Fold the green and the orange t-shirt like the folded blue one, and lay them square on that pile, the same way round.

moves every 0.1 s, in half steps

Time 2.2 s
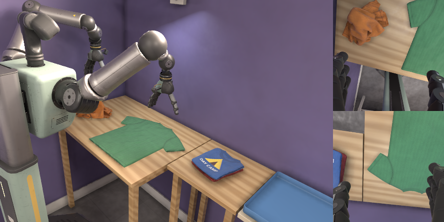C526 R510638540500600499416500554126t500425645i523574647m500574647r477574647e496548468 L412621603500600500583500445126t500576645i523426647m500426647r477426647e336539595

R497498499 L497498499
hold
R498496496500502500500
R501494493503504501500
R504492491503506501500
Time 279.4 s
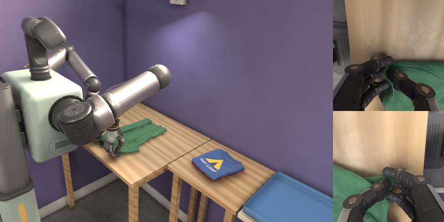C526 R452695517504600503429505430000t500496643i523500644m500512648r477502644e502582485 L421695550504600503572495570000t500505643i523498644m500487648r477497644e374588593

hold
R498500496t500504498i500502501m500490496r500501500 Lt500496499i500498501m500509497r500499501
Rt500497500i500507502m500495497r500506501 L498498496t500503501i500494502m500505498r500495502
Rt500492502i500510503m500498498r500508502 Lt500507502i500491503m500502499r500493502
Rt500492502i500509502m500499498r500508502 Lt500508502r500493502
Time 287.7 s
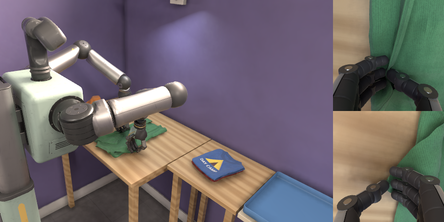C526 R478697530489599506412488546001t500492640i523510644m500511644r477510644e518592469 L452695577493599507572510431000t500506641i523491644m500488645r477491644e397582584

Rt500503500 Lt500496499i500502500m500505499r500502500
Ri500498500m500498500r500499500 Li500502500r500502500
R498502496t500503499i500498500r500498500 Li500502500r500502500
Rt500503499i500498500m500497500 L497500499t500495499i500502500m500506499r500502500
Ri500498500 Lt500495498m500506498
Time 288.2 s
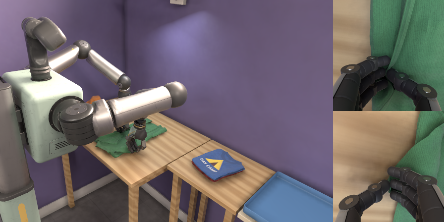C526 R478697530489599506412488546000t500494641i523507644m500510644r477508644e518592469 L452695577493599507572510431000t500506642i523494645m500488646r477493644e397582585

Rt500504499r500498500 Li500502500m500507498r500502500
Lt500494498
R499502498i500499500m500497500 Lr500502500
Ri500499500m500496500 Li500502500m500508498
Rt500504498r500499500 Lt500494497
Rt500505498i500499500m500496499 Lt500493497m500509497r500502499
Ri500499500r500498500 Li500502499
Rm500496499
Ri500499500
Rm500495499
Lm500510497
Ri500499500
Rt500506498
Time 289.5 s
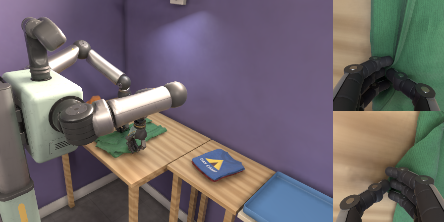C526 R478697530489599506412488546000t500494642i523504644m500510645r477505644e518592469 L452695577493599507572510431000t500505643i523497644m500488647r477497644e397582585

R496500497 L499496498
R496496497501500502500 L499492498
R497488499502500504500i500499500r500499500 L499486498499500498500
R497478499502500504500m500493498 L501480497498502496500
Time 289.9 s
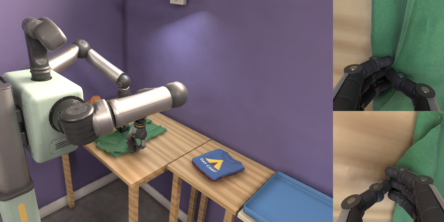C526 R477695531487599506412486546000t500496642i523503644m500511646r477504644e518592468 L452693577493600507572510431000t500505643i523497644m500488647r477497644e396581585

R497468499503500505500t500505498r500498500 L501476497496502496500r500501500
R496466500504500507500 L501478497496500496500
R496466500504500507500i500499500 L501482497496500496500
R496466500504500507500t500493504i500504503m500501501r500505503 L501486497496502496500
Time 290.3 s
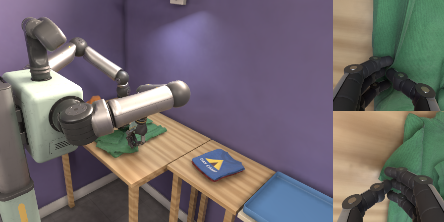C526 R476688531483598509413480546000t500497641i523503644m500510646r477503644e520589464 L452689577497600503571505430000t500505643i523497644m500488647r477497644e392579586

R496468500504500507500t500496504i500501503m500497501r500502503 L502492495496502496500
R494472501505500506500t500498503i500501502m500495500r500500502 L504496494496502496500
R494474501505500506500m500494499 L505498493496502496500
R492478502503500505500t500503499i500497499m500497499r500498499 L508498489496502496500
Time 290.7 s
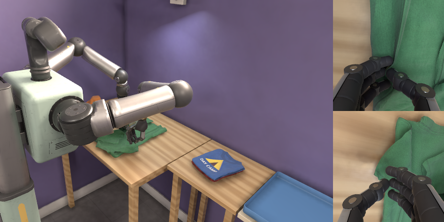C526 R475682531478597512414475545000t500493645i523505647m500508647r477504647e521588460 L454689576500600500570500429000t500505643i523497644m500488647r477497644e390579587

R493484504503502505500t500507497i500496498m500495498r500496499 L508500489496500496500
Rt500503499i500498499m500497499r500499500 L504500494
hold
R499498498
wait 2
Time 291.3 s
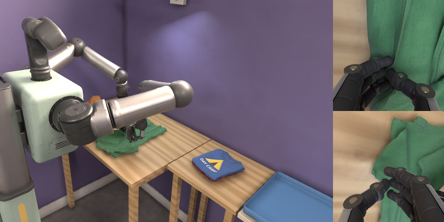C526 R475681532476596513415473546000t500494645i523502646m500509648r477503646e522587459 L455689575502600498570498429000t500505643i523497644m500488647r477497644e389580587

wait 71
R498500496501504502500t500501499i500501500
R498502492504510503500i500502501m500497499r500502500
R496506488504518504500t500496500i500507501m500501499r500506500
R497510486505524506500t500498500i500504501m500498499r500504500
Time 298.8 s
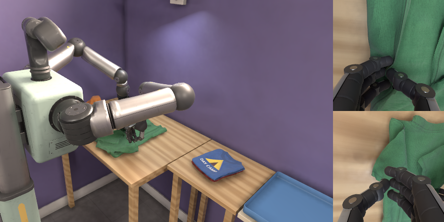C526 R474682531475596517419470551000t500493644i523504646m500509647r477504646e524589456 L455689575502600498570498429000t500505643i523497644m500488647r477497644e389580587

R496512484506528508500t500495500i500506500m500502499r500506500
R496514482507532510500t500498501i500502500m500500499r500502501
R496514482507530510500t500495501i500505500m500504500r500505501
R496516484508526507500t500498500i500502500m500501500r500502500
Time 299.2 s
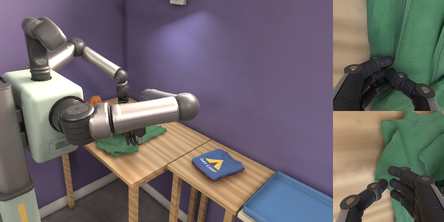C526 R474685528474593527435463566002t500490645i523509647m500509646r477509647e527596448 L455689575502600498570498429000t500505643i523497644m500488647r477497644e389580587

R496516488505520506500t500495500i500505500m500504500r500505500
R496518493502514504500t500493500i500507500m500507500r500507500
R498518496t500490500i500510500m500510500r500510500
R499520498502502499500t500490500i500509500m500509500r500509500
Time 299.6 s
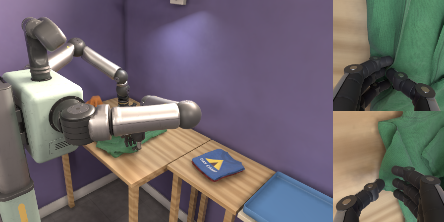C526 R474689526475591532443460572015t500483645i523516647m500516646r477516647e529600444 L455689575502600498570498429000t500505643i523497644m500488647r477497644e390580587

R500520500t500493500m500506500e501506502
R497522499
R497518499
R497514499t500502500i500499500m500498500r500498500
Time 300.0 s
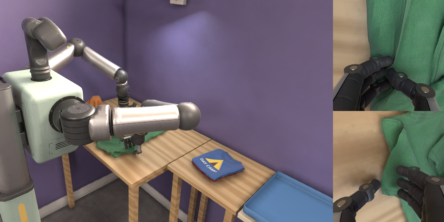C526 R474694527475591532443459572027t500477645i523521647m500522647r477522647e528602445 L455689575502600498570498429000t500505643i523497644m500488647r477497644e389580587

R497510499t500504499m500498500
R496508500t500507498i500496499m500496499r500496499
R495508503t500510496i500494498m500495498r500494498
R493506504t500508498i500495499
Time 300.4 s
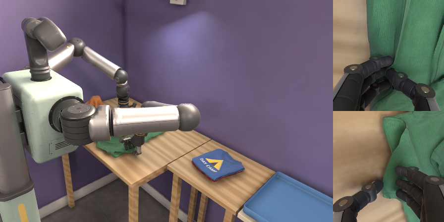C526 R473695527475591532443459572017t500484643i523518646m500518646r477518646e528603445 L455689575502600499570498429000t500505643i523497644m500488647r477497644e390580587

R496504504t500508498i500495499m500495499r500495499
R496502504t500506498i500496499r500496499
R495502503t500505499i500496500m500496500r500496500
R495502503t500504499i500496500m500496500r500497500
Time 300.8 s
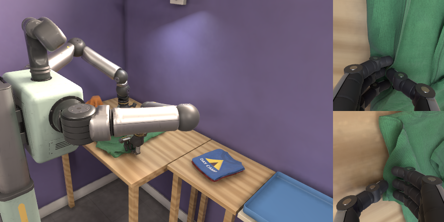C526 R472696528475591532443459572004t500491641i523513645m500513645r477513645e528604447 L455689575502600498570498429000t500505643i523497644m500488647r477497644e389580587

R495502503i500497500r500497500
R495502503t500503500i500497500m500497500r500497500
R496500502t500503500i500497500m500497500r500497500
Rt500503500
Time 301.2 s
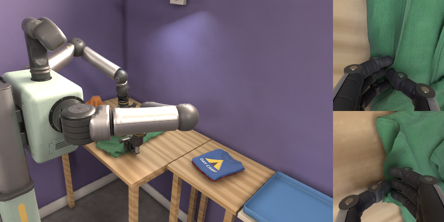C526 R472697529475591532443459572000t500494640i523510645m500510645r477510645e528604448 L455689575502600498570498429000t500505643i523497644m500488647r477497644e389580587

Rt500503499i500497499m500497499r500497499
Rt500503499i500497499m500496499r500497499
Rt500503499
R497500499r500498500
Ri500498500r500498500
